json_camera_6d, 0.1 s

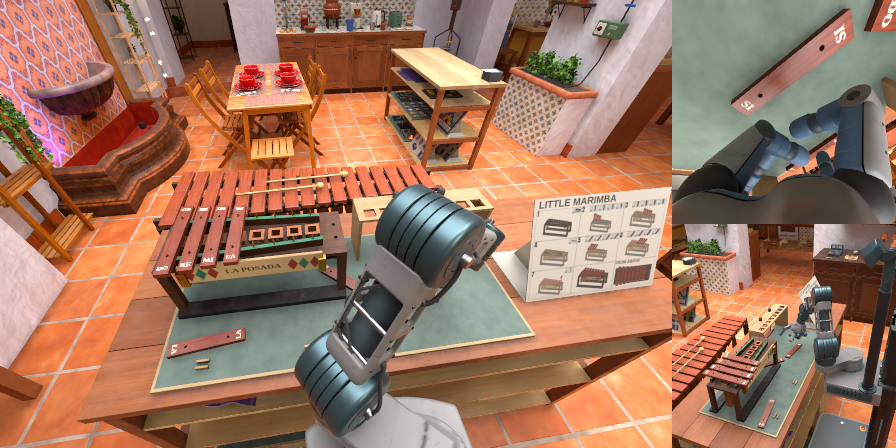R 252 152 801, -5 45 89, -13 -89 44, 40, tips 0 28 120, 21 0 125, 0 88 157, -21 0 125. Base. Head -8 43. Camera 723, 0 -73 -68
{"arm": {"position": [0.252, 0.152, 0.801], "rotation": [-0.990, 0.092, -0.106, -0.130, -0.889, 0.440], "gripper": 0.040, "thumb": [0.000, 0.028, 0.120], "index": [0.021, 0.000, 0.125], "middle": [0.000, 0.088, 0.157], "ring": [-0.021, 0.000, 0.125]}, "base": [0.000, 0.000, 0.000], "head": [-0.138, 0.749]}

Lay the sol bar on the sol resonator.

{"arm": {"position": [0.267, 0.123, 0.832], "rotation": [-0.990, 0.097, -0.102, -0.130, -0.907, 0.401], "gripper": 0.041, "thumb": [0.000, 0.028, 0.120], "index": [0.022, 0.000, 0.125], "middle": [0.000, 0.088, 0.157], "ring": [-0.021, 0.000, 0.125]}, "base": [0.000, 0.000, 0.000], "head": [-0.139, 0.749]}
